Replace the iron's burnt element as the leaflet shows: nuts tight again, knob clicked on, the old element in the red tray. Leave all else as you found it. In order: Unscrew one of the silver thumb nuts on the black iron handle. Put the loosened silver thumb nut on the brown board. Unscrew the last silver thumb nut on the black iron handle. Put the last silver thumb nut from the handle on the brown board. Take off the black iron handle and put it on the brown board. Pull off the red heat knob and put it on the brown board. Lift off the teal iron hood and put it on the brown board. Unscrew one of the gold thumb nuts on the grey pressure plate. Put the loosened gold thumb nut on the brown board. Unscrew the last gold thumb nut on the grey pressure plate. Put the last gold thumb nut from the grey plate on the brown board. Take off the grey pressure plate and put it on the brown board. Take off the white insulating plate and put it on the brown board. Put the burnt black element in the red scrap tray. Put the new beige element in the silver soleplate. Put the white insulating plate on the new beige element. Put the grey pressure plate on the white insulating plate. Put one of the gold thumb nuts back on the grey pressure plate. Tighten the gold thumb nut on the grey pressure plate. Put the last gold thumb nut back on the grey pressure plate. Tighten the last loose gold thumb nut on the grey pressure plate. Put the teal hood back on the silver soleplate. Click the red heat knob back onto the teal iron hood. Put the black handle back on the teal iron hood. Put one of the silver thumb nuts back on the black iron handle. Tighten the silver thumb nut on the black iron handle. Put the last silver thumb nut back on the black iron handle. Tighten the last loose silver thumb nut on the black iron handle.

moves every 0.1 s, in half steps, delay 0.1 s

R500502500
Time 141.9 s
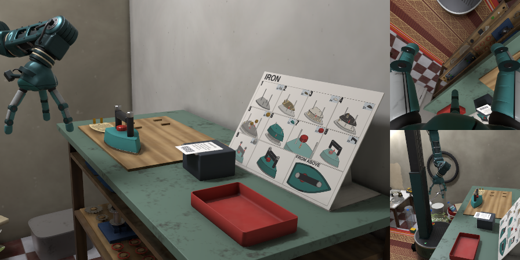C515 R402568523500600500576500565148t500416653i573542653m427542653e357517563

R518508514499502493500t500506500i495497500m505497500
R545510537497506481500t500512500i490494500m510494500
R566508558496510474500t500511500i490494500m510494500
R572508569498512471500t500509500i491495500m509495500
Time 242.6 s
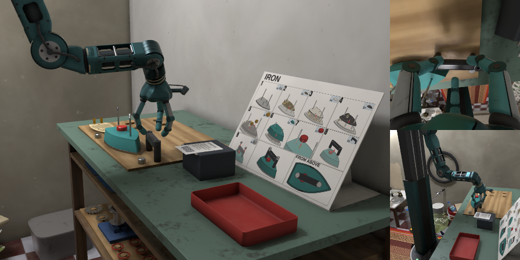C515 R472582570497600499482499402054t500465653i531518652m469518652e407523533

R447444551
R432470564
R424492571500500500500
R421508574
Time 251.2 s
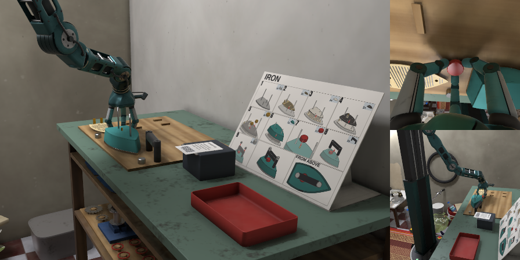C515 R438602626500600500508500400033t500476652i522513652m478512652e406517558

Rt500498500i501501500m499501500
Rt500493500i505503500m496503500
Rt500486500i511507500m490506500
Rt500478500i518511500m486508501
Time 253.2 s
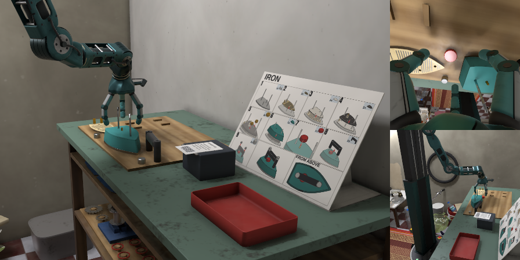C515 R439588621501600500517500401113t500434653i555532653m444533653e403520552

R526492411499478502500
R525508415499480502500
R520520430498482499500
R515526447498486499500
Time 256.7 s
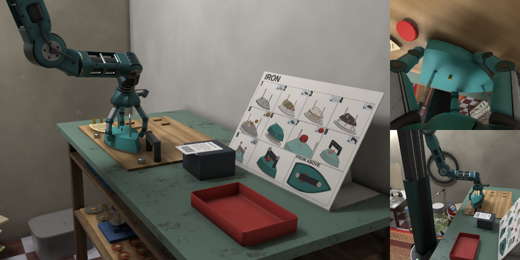C515 R445595598500600500536500407113t500427652i543525653m438536653e402523540

Ri496497500m499501500
Rt500509500m503498500
Rt500515501i490494498m511494502
Rt500519501i484491496m519489502
Rt500518501i482490496m521488502
hold
Ri483491496
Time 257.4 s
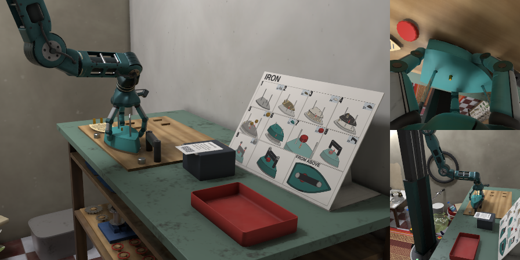C515 R445595599500600500536500407107t500431652i539523652m439535653e402523540

Ri483491496
hold
R501502498
R501492498
R501476498i483492496m521489501
R498460499i483492496m521489501
R500444500i483492496m521489501
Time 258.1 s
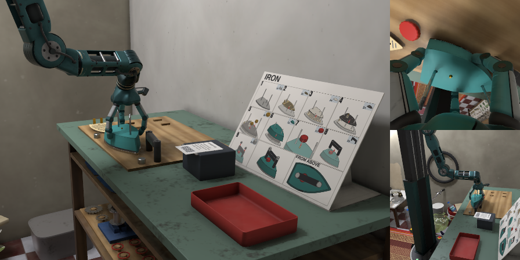C515 R445592599500600500536501407107t500431652i539523652m439535653e402524540

R500428500i482492496m521490501
R500420500i482492496m521490501
R498422499i482492496m521490501
R498434499i482493496m521490501
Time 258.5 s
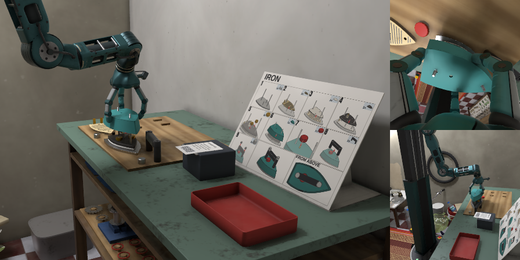C515 R445577599500600501536501407106t500431652i539523652m439535653e401524539

R500448500i482493496m521490501
R500466500i482493496m521490501
Ri482493496m522491501
Ri482493496m522491501
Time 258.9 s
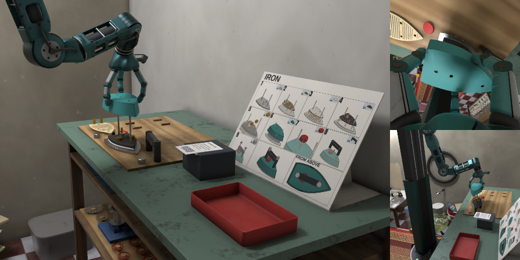C515 R445565598500600501536501407106t500432652i539523652m439535653e402523540

Ri482494496m522491501
Ri482494496m522491501
Ri482494496m522491501
Ri481494496m522491501
Ri481495496m522491501
Ri481495496m522492501
R506498501498502499500i481495496m522492501
R519484502498508499500i481495496m523492501
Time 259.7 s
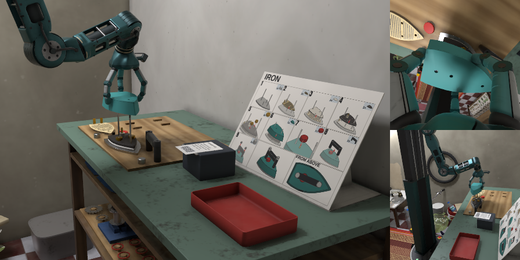C515 R445565598500600500536500407106t500432652i539523652m439535653e402523540

R540482504500516500500i481495496m523492501
R563496506500522500500i481495496m523492501
R584512509500528500500t500515500i481495496m523492501
R596524510500530500500i481496496m523492501
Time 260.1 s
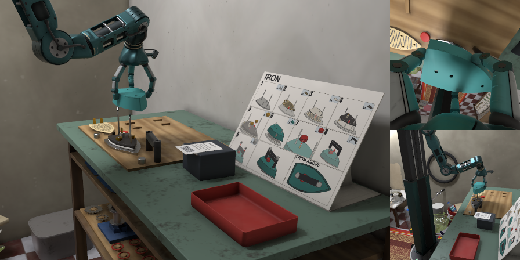C515 R455562599500600500525500403106t500432652i539522652m438536653e407522543

R599534509500532500500i481496496m523492501
R597542508501532498500t500514501i480496496m523492501
R588556509501532498500i480496496m523492501
R575570509501532498500i480496496m523493501
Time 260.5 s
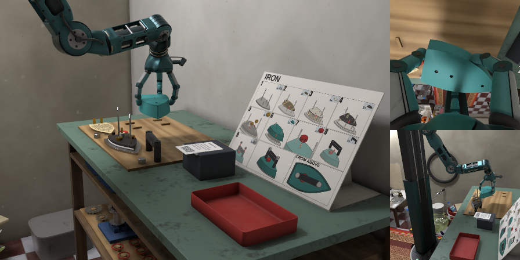C515 R475569601500600500502500400106t500432652i539522652m438536653e418516548

R554584507499532497500i480496496m523493501
R533594504499530497500i480496496m523493501
R517592501501528498500i480496496m523493501
R506580501501522498500t500513501i480496496m523493501
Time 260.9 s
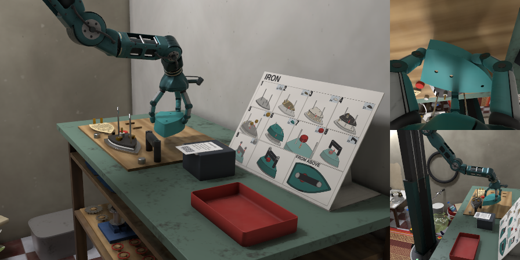C515 R485587603499600499477499403106t500432652i539522652m438536653e428509553

R499562502501516498500i480497496m523493501
R497546501i480497496m523493501
R498530499i480497496m523493501
R501516498501500498500i480497496m523493501
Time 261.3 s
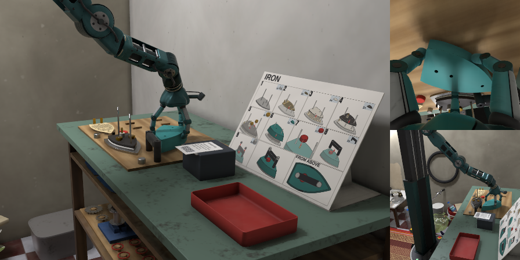C515 R485596603500600500470500404106t500432652i539522652m438536653e432505556

Ri480497496m523493501
Ri480497496m523493501
Ri480497496m523493501
Ri480497496m523493501
Rt500510501i486496498m517494502
Rt500503501i495499500m506498501
Rt500499500i501500500m499500500
Rt500499500m499501500
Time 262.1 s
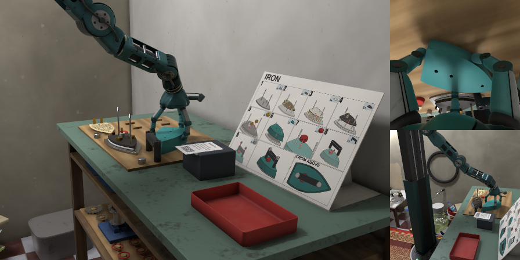C515 R485597602501600500470500404109t500431652i540523653m437536653e433504556

Rt500498500i501501500m499501500
Rt500498500i502501500m498501500
Rt500496500i506504500m495503500
Rt500494500i516510500m491505500
Rt500490500i524514500
Rt500494500i521512500
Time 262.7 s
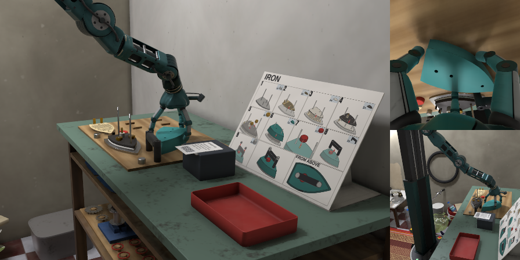C515 R485597602500600500470500404128t500424652i551530653m429541652e433504556

Rt500498500
Ri505503499
hold
hold
Rm501499500
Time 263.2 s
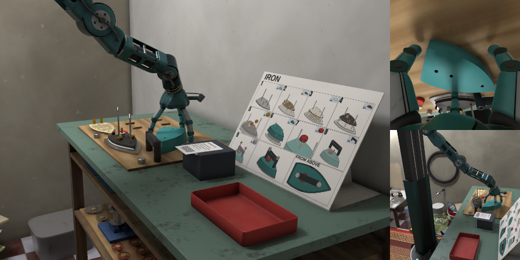C515 R485597602500600500470500404145t500420652i568539652m427542653e433504556

Rm503498500
R499502502m504498500
R501484503
R500466500
R499472497
hold
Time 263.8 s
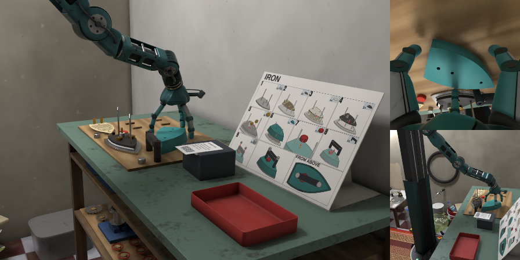C515 R486593603501600500471500404142t500420652i568539652m431540653e429508554

hold
hold
hold
hold
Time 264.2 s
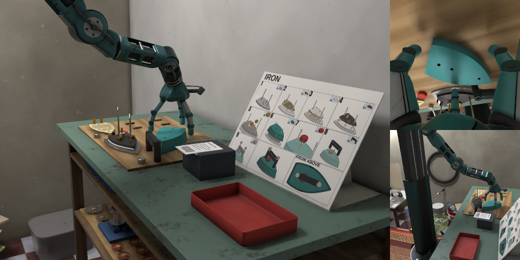C515 R485591602500600500470500404142t500420652i568539652m431540653e428509553

R478484495500502500500t500505500i495497500m505497500
R455464489t500511500i490494500m509495500
R428454481500504500500t500511500i489494500m510494500
R414454477t500508500i490494500m510495500
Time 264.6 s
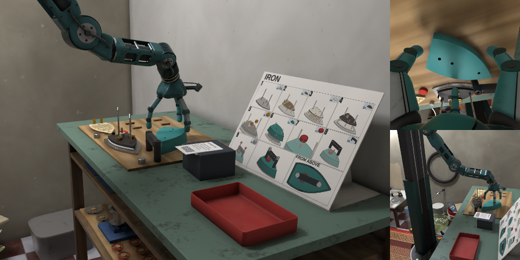C515 R481587602500600500470500405131t500426653i563537653m436537653e422514550

R404456475499504502500t500505500i489494500m510494500
R404458475499504502500t500505500i489494500m510494500
R404460475499504502500t500506500i489494500m510494500
R408466476t500508500i489494500m510494500
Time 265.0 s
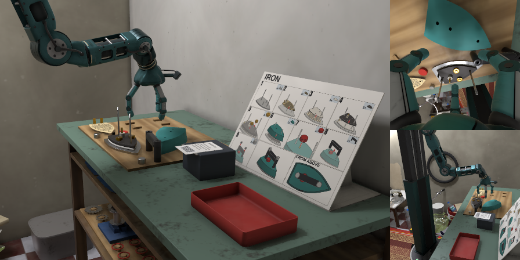C515 R463576597501600500467501406105t500435653i550529652m448530653e404523540

R437506483499502502500t500509500i490494500m510494500
R473554492t500509500i490494500m510494500
R496578500t500509500i490494500m510494500
R501576503t500509500i490494500m511494500
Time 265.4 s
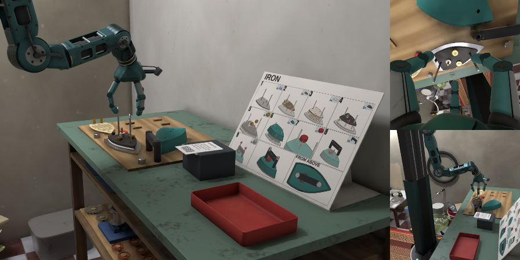C515 R450576593501600500465501406079t500446653i538522652m460523653e394526534

R502566501t500512500i490494500m511494500
R500554500t500512500i490494500m511494500
R498534499t500512500i490494500m511494500
R498516499t500512500i491495500m511494500
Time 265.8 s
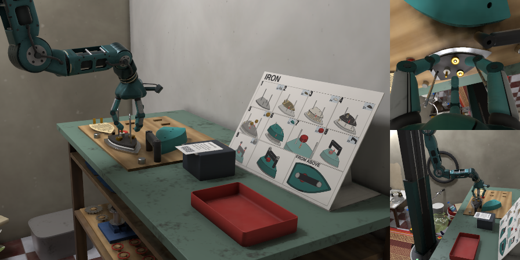C515 R450589594500600500466500406051t500459653i526515653m473516653e394526534

Rt500512500i495497500m505497500
Rt500512500i496498500m504498500
Rt500504499i495497498m506496498
Rt500515493i479488488m522487488
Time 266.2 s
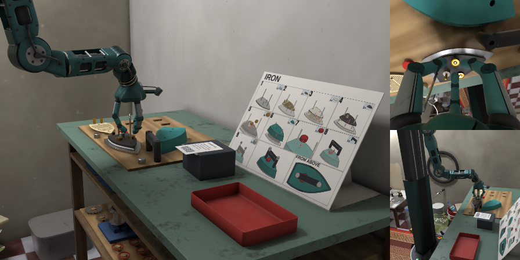C515 R450590593500600500466500406028t500474653i518510653m482511653e394526534

Rt500504500i500500501m501500500
Rt500510497i491495495m509495495
Rt500494503i509505504m490506504
Rt500497502i507504503
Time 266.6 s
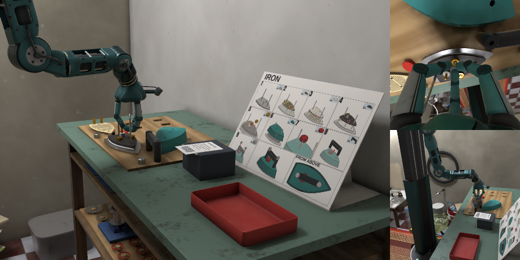C515 R450590593500600500466500406008t500484650i510505650m491505649e394526534

Rt500497503i505503504m496503504
R500512500500510500500t500503501i499500502
R501520498500520500500t500505500
R500524500500526500500t500504499i495497498m504498498
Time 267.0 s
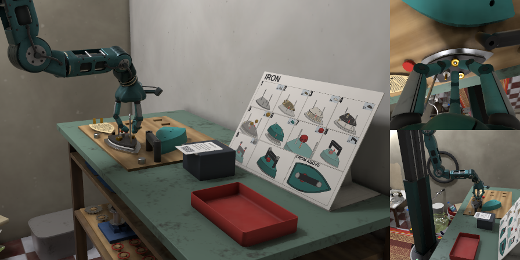C515 R450591593500600500461500408015t500483652i513508653m487508653e394526534

R500520500500526500500t500513494i484491491m516491491
R500522500500526500500t500502500i497498499m503498499
R500526500500520500500t500506497i492495495m508495495
R499524497498484499500t500494503i506503503m495503503
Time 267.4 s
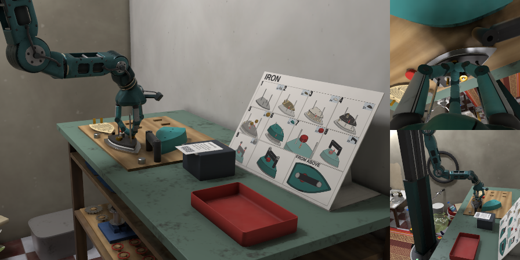C515 R450593594500600500447500415000t500492649i506504649m493504649e393526534

R499524497497442501500t500493504
R499524497497414501500t500492505
R499526497499396502500t500491505
R499526497499382502500t500490506i506504504m494503504
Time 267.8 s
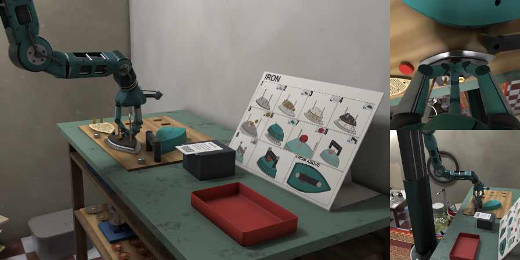C515 R450593594501600500474500403000t500491649i507504650m493504650e396525535

R499526497497376501500t500489506i507504504m493504504
R499524497497380501500t500488506i508504504
R499514497498412504500t500487506i508505504m492505504
R499504497t500486506i508505504m492505504
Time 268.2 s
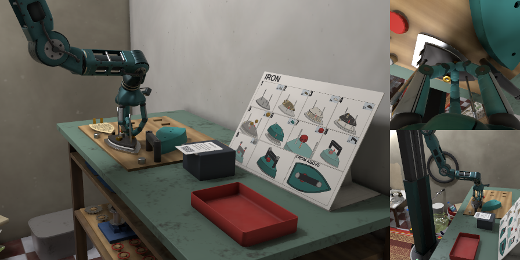C515 R450593594501600501561500421003t500491651i509505651m491505651e409521543

R496504498499528502500t500486506m492504504
R496504498500588500500t500499501i499499500
R495506498500620500500t500507497i496498498
R496506498500624500500t500508496m499501501
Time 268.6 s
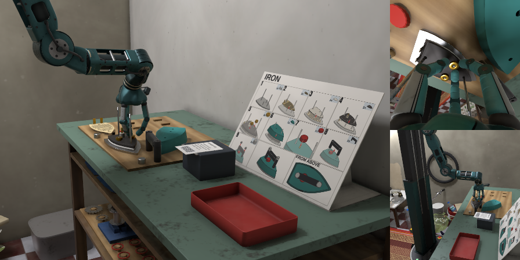C515 R451593593500600499545499411021t500478656i516509654m486508654e405523540

R499504502501614498500m503498498
R501506503501604498500t500502499m504497498
R501510503503584497500
R501520503503556497500
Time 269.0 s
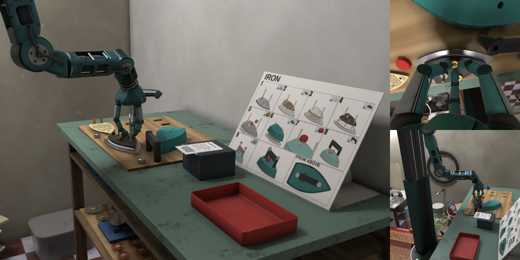C515 R450593593499600499465499406013t500486653i512507652m486508653e395526535

R497524501501514498500
R498522499498464499500
R500522500497426501500
R500522500498404504500m501500500
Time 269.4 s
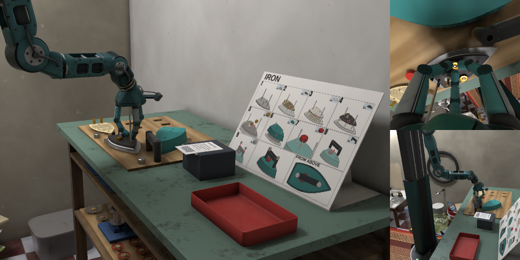C515 R450594593501600500453501412012t500486652i512507652m488507652e394526534

R500522500499388502500
R499522497499378502500i499500501
R498522499499374502500t500501500i499499500
R498514499501394503500t500506498i494496497m507496497
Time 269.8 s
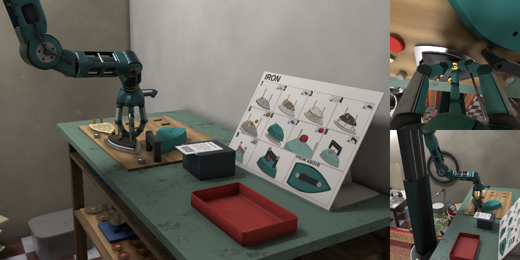C515 R450594593501600499525499403012t500486652i512507652m487507652e402524539

R498504499500432504500
R500500500500494504500t500506497i493496496
R500500500501562503500t500504498i493496497m507496497
R498500499501606498500
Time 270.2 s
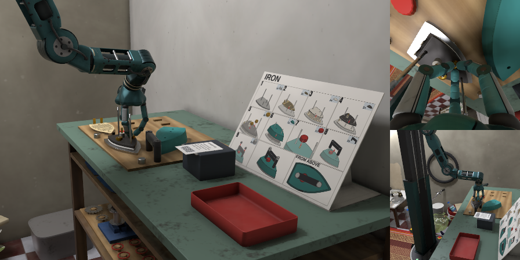C515 R450593593500600499566499425007t500489651i511506651m489506651e409521543

R498502499501622498500t500503498i495497497m506497497
R498502499503618499500t500502499i497498498m504498498
R499504502502608501500t500501499i498499498m502499498
R499506502500598500500i499500500m500500499
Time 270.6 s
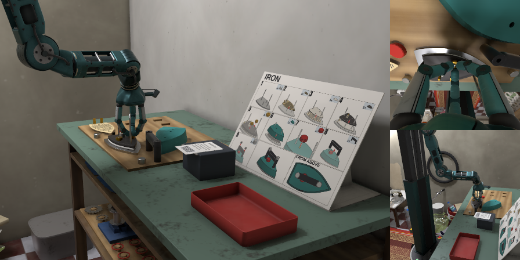C515 R450593593500600499492499400005t500489651i509505651m490506651e398525536

R499516502501572498500t500496502i504502503m496502502
R499524502501538498500
R497524501500486500500i503502502
R498524499499442502500i504502502m497502502
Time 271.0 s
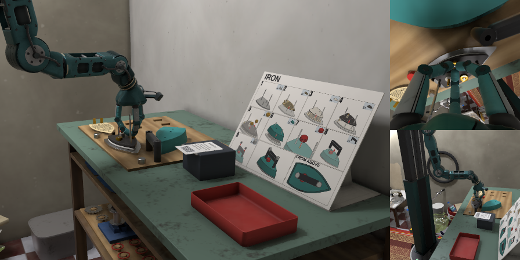C515 R450593593501600500444501417006t500487652i509505651m490506650e393526534

R498524499499414502500i504503503m496502503
R498524499497396501500i505503503
R498524499499382502500i506503504m495503504
R499524497499374502500i506504504
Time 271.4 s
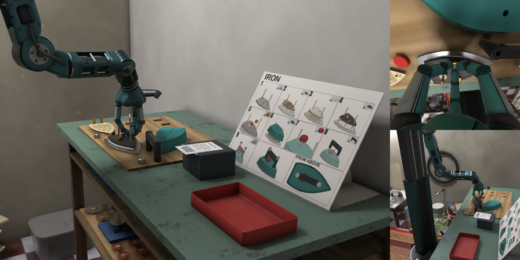C515 R450593593501600499503499400006t500487652i509505650m491505650e401524538

R499522497501378503500i507504504m494504504
R499514497500412504500t500499500i508504505m493504505
R499504497i508505505m492504505
R499502497499528502500i509505505m492505505
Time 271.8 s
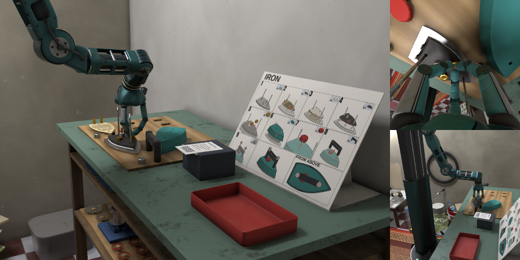C515 R450593594501600500565500424006t500486653i509505651m491505651e409521543

R499506497500586500500m492505504
R496504498502618501500i499499499m499501500
R496502500502624501500i496497498m503498498
R497504501502614501500t500501500i495497497m504497497
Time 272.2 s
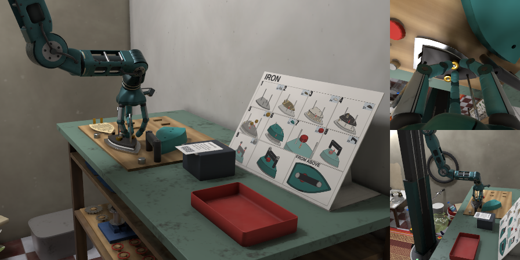C515 R450593593500600499524499403019t500486652i517510655m483510655e402524538

R498506504501602498500
R500512504501584498500
R500522504501556498500
R498526499500514500500
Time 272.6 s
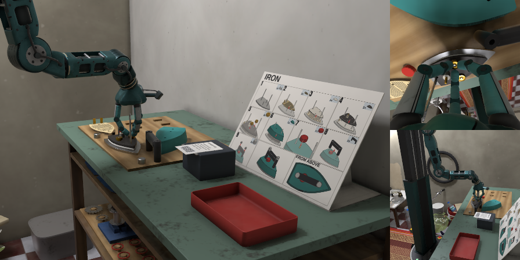C515 R450593593500600500453500412011t500487652i512507652m487507652e394526534

R498522499500462500500t500499500
R498522499499426502500i500500501
R499522497499404502500m501500501
R499522497499390502500
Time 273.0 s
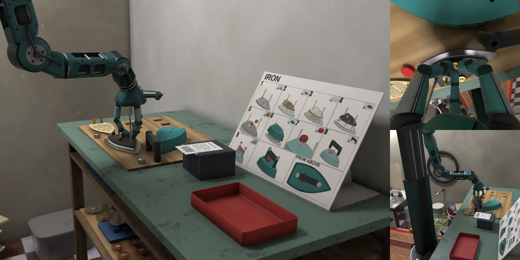C515 R450593593501600500467500406011t500487652i512507652m488507652e395525535

R499522497499380502500
R499522497499374502500
R498522499501398503500m501499502
R500522500500446504500t500499501
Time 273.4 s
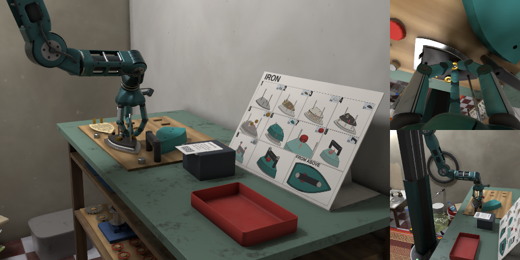C515 R450593593502600500545499411011t500486652i512507652m488507652e405522541

hold
R500522500501496503500
hold
Ri499500501
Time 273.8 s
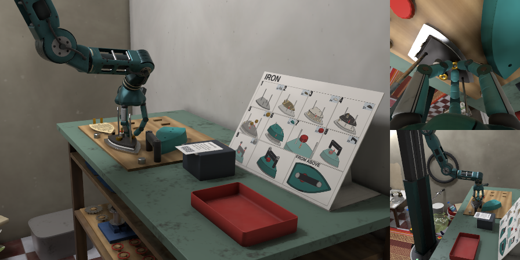C515 R450593593501600500565499424011t500486653i512507652m488507652e409521543

R500518500499494502500
R500506500499484502500t500501500
R500502500499508502500m500500501
R500504500502564501500
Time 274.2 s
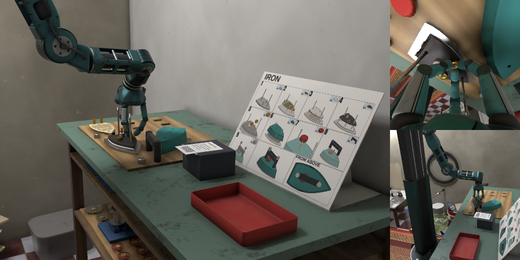C515 R450593593500600499569499427011t500486653i512507653m489507653e409521543

R498504499503608499500
R496504498503622499500i500500499
R496504500503618499500m500500499
R499506502503608499500
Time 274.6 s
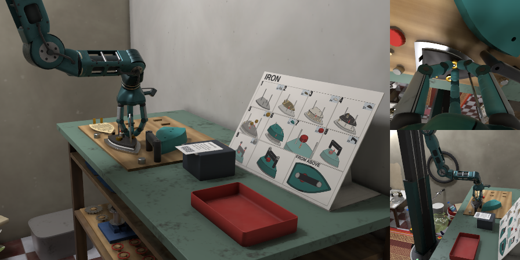C515 R450592593500600499502499400010t500486653i512507653m488507654e397525536

R500508504501596498500
R500516504500572500500
R499524502503538499500
R499524497500488500500
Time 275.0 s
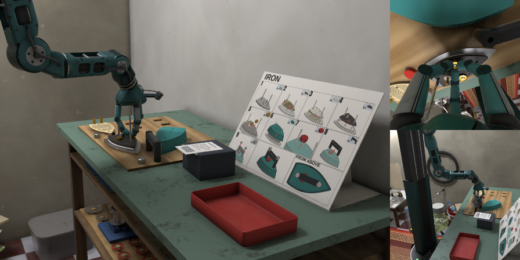C515 R450593593500600500448500415010t500487653i512507652m489507652e393526534

R498524499497442501500
R499524497497412501500
R499524497499396502500t500499499i500500501m499501501
R499524497499384502500
